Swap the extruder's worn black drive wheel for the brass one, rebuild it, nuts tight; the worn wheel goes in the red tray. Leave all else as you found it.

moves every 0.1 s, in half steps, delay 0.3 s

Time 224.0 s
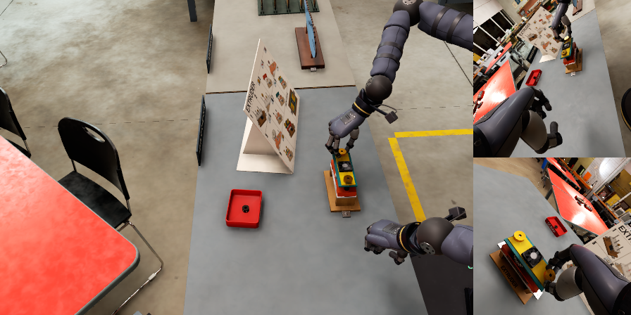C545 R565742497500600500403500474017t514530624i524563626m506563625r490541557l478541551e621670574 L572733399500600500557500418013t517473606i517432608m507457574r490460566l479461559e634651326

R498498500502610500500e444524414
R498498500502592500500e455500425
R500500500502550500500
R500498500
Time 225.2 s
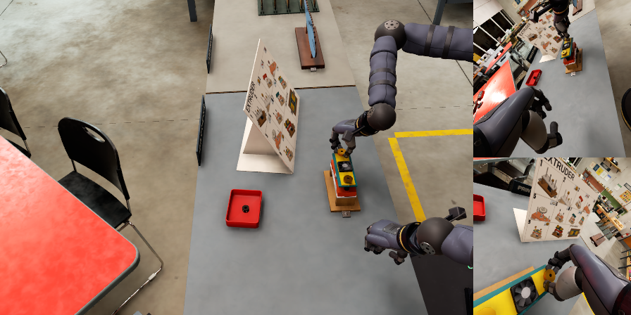C545 R564742497500600500443500582018t515530624i524563626m506563625r490543556l478542551e603676550 L572733399500600500557500418013t517473606i517432608m507457574r490460566l479461559e634651326

R500500500500490500500t500497500i500504500m500504500
R500500500500476500500t500495500i500508500m500506500r500500502l500499501
R500500500500458500500t501495500i499507500m500508500r500500504e515484528
R500500502500432500500m501504500r500499507l501498505
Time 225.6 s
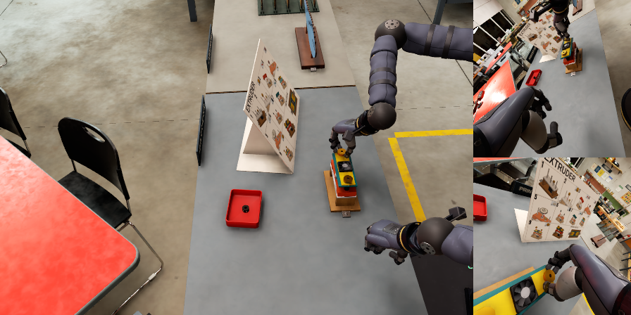C545 R564742497500600500441500581022t514527625i525564626m506564625r490542556l478542551e604676551 L572733399500600500557500418013t517473606i517432608m507457574r490460566l479461559e634651326

R500500502500412500500l501499504e541472564
R502500502500404500500r500500504
R502498500500404500500r500500502l500500502e554478566
R502500500500404500500r500500502
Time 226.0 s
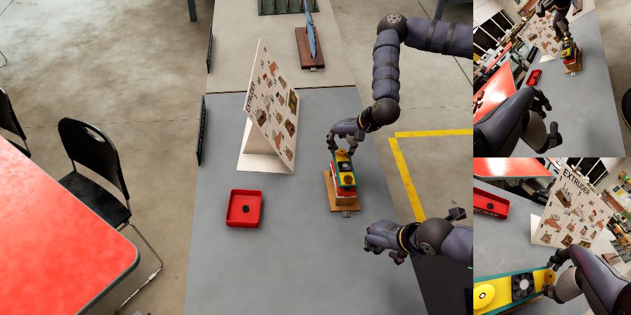C545 R564742497500600500419500558034t515522625i524572626m506572625r490542560l478540553e607673557 L572733399500600500557500418013t517473606i517432608m507457574r490460566l479461559e634651326

R500500500498406498500l500500502e548476547
R500500500498414498500
R500500500498424500500m500501500r500499501l500500502e515452506
R500500500498434500500
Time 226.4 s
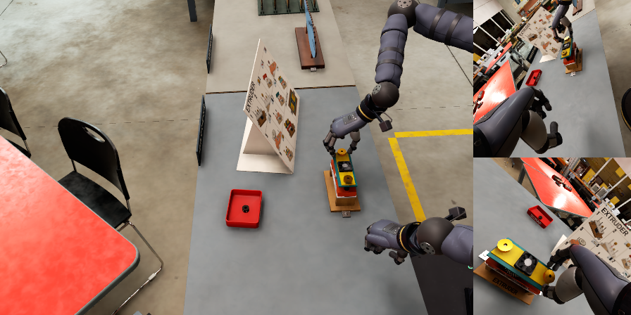C545 R564742497500600501401500490035t515522625i524572626m507571625r490541564l478539557e618668571 L572733399500600500557500418013t517473606i517432608m507457574r490460566l479461559e634651326

R498498500500444500500l501500501
R498498500500452500500l501500501e498498496
R498498500500452500500e503544512
R500500502500446500500e511582523
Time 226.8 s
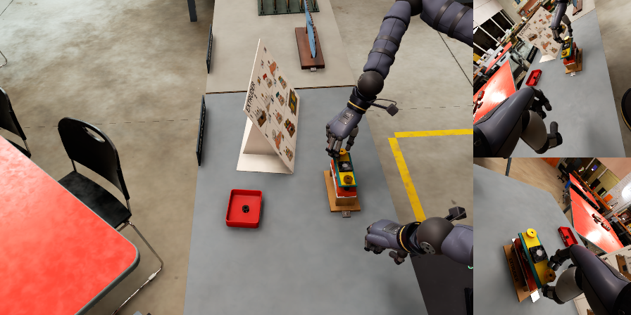C545 R565742497500600501423501436035t515522625i524572626m507572625r490540566l478539559e622659573 L572733399500600500557500418013t517473606i517432608m507457574r490460566l479461559e634651326

R502500502498438500500e504596514
R502502502498436500500e496592496
R500500500500456500500e495562493
R500500498500482500500
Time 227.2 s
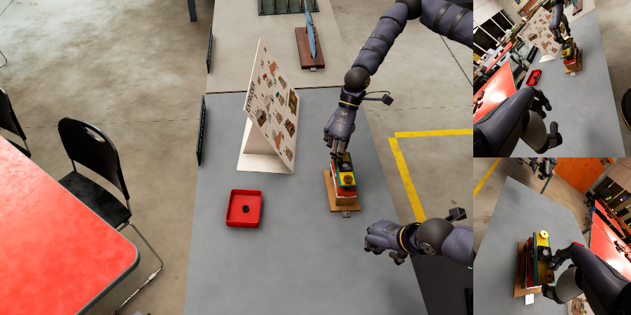C545 R564741497500600501452501412035t515522625i524572626m507572625r490540566l479539560e623666575 L572733399500600500557500418013t517473606i517432608m507457574r490460566l479461559e634651326

hold
hold
R500500502t500503500i500496500m500498500
R500500502t500506500i500494500m500495500
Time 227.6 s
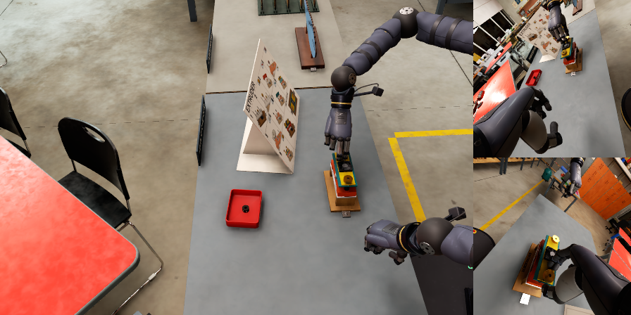C545 R564742497500600500482500402035t515522625i524572626m507572625r490540566l479539560e622680574 L572733399500600500557500418013t517473606i517432608m507457574r490460566l479461559e634650326

R500500502500504500500i500494500
R500500500500506500500t500505500i500494500m500495500
R500500500500508502500t500505500i500494500m500495500
R500500500500512502500t500500499i500493500m500495500
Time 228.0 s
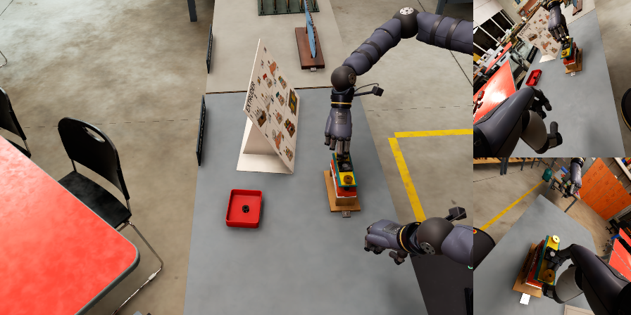C545 R564742497500600500482500402030t515524625i524569626m507570625r490540566l479539560e622680574 L572733399500600500557500418013t517473606i517432608m507457574r490460566l479461559e634650326

R502500500500520500500t500500499i500499499m500495500
R500500500500532500500m500495500
R500500502500548500500t501510498i499493498m500497499l500500499e512470513
R502500502500558500500t502518496i498489498m499495497r500500497l500500497
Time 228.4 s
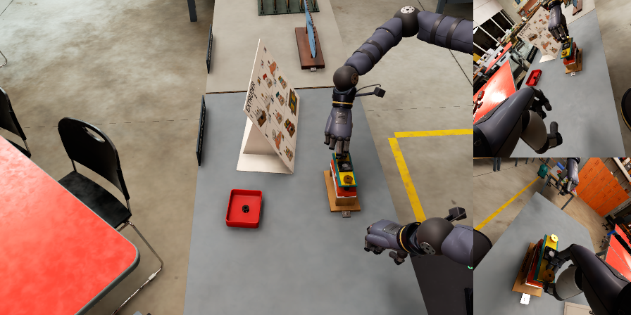C545 R564741497499600500476500403021t515528625i524564627m507564625r490540566l479539560e623679575 L572733399500600500557500418013t517473606i517432608m507457574r490460566l479461559e634650326

R502500502500564500500t502518495i498489497m499495496e509486507 Le502502498
R502500500500568498500t503518495i498488496m499493496r500500497l501500497
R502500500500568498500t505519494i498487495m500492496r500500497l501501498
R500500500500572500500t506522493i498485495m500490496l501501498
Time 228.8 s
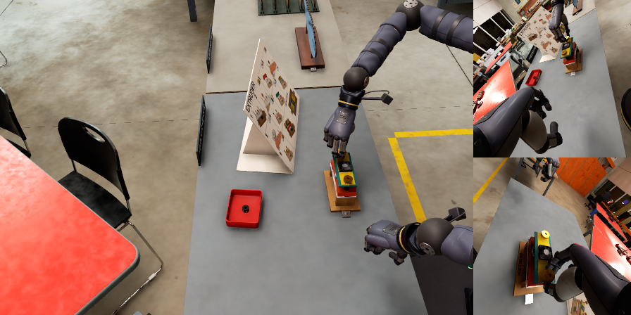C545 R564742497499600500445500416019t514529624i524563626m507562625r490540565l479539559e625674577 L572733399500600500557500418013t517473606i517432608m507457574r490460566l479461559e634651326

R500500500500584502500r500500497l500500498
R500500498500594502500l500500498
R500500498500596500500r500501497l500500498e450526449
R500500498500596500500
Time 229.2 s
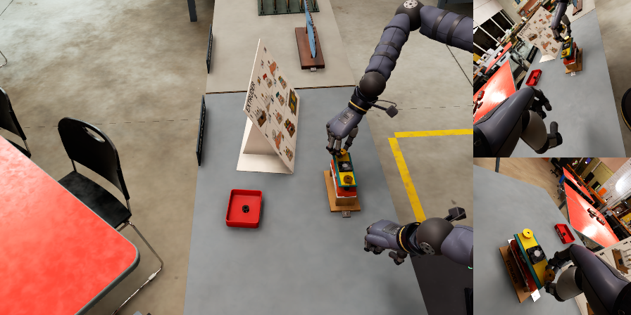C545 R564742497500600500411500454017t513530624i525562626m506562625r490540561l479540555e625676577 L572733399500600500557500418013t517473606i517432608m507457574r490460566l479461559e634651326

R500500498502596500500t508523492r500501498l500501498e442522428
R500500500502598498500
R500500500500598498500t511523493i496488496r500501499e447502420
R500500500500582500500e454470431
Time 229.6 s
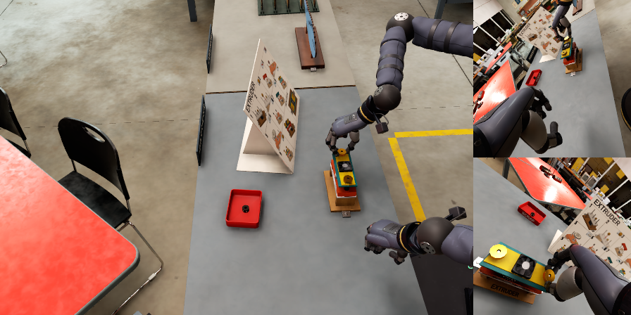C545 R564742497499600500402499522017t511530624i525561626m507562625r490541558l479540553e616682568 L572733399500600500557500418013t517473606i517432608m507457574r490460566l479461559e634651326

R500500500502546500500
Rt514524492r499501499l500501499
hold
hold
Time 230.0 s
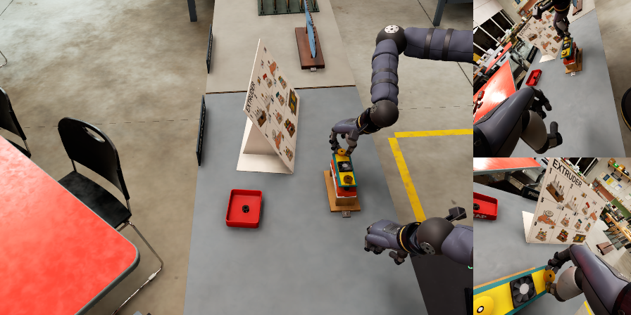C545 R564742497499600499438500578017t509529624i524561626m507562625r490542557l478541551e605682553 L572733399500600500557500418013t517473606i517432608m507457574r490460566l479461559e634651326

hold
R500500500t513521493i498489496m499491496r500501500e498492496
R500498500500500498500t506509498i499495498m500496498e498482498
Rt500499500i500501500m500501500r500499500e495478494
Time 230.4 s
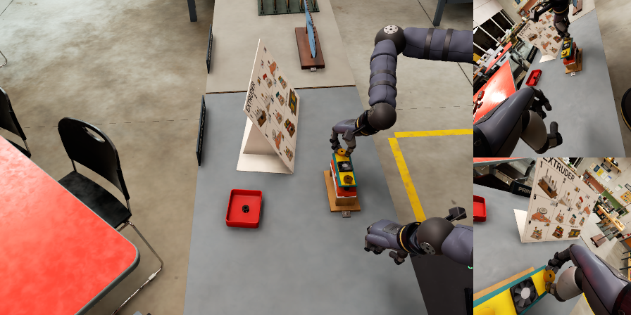C545 R564742497499600500442499582017t510529624i524561626m507563625r490542556l478542551e604681551 L572733399500600500557500418013t517473606i517432608m507457574r490460566l479461559e634651326

R500494500500502500500t500498500i500502500m500502500r500499500
R502480500t501497500i500503500m500503500e495466493
R502466502t501496500i499504500m500504500e498448498 Le498494500
R503458510500492500500t503495500i499508500m500505500r500500503l500498503e508454513
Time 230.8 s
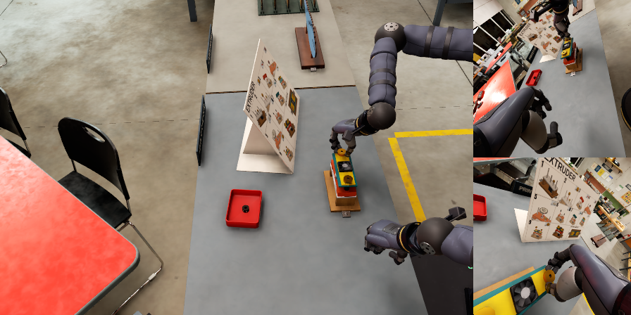C545 R564742497500600500442500581019t509528624i524561626m507564625r490543556l478542551e604678551 L572733399500600500557500418013t517473606i517432608m507457574r490460566l479461559e634651326

R506460521500482500500t504498500i500506500m500503500r500499503l500499503e520466534
R510474533500472500500r500499507l501498506
R513492541500466500500t503501500l501499503
R511500545500464500500
